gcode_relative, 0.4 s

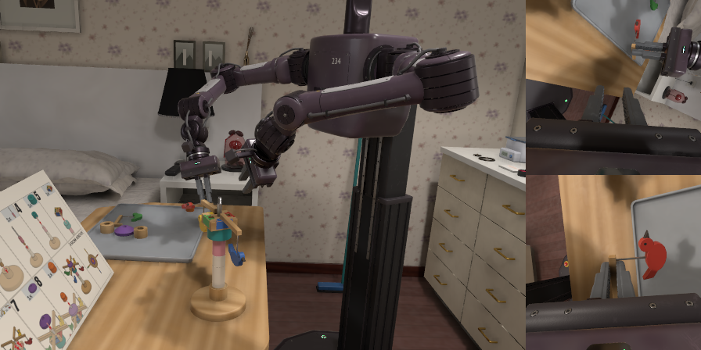R 446 -129 134, 0 49 -87, 85 -47 -26, 9. L 407 51 229, -1 -71 -71, 0 -71 71, 26. Base. Camera 852 976 520, -46 -85 -25, -89 46 4

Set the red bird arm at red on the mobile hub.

T1 G91 G1 X-3.5 Y81.3 Z30.0 A3.8 B24.5 C-31.7 S0.0
T2 G91 G1 X-5.9 Y-10.2 Z-12.4
